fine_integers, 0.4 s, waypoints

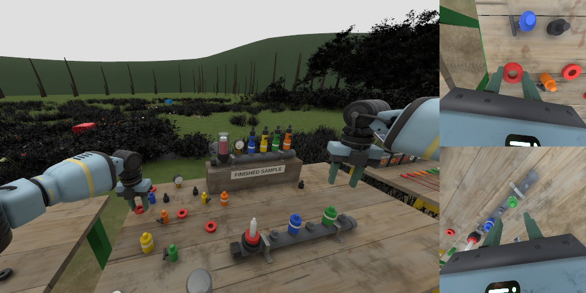R 602 -381 230, 0 -1 -100, -32 -95 1, 45. L 669 317 59, 1 -1 -100, 1 -100 1, 39. Base. Camera 217 1 499, 93 0 -37, 0 -100 0
60185,-38103,22987,30870,-5089,-30,4507,66867,31746,5908,31312,121,195,3864,0,0,0

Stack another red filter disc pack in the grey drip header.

60183,-38142,22941,30874,-5089,-30,4507,64271,16797,11791,31328,-140,44,2867,0,-2,0
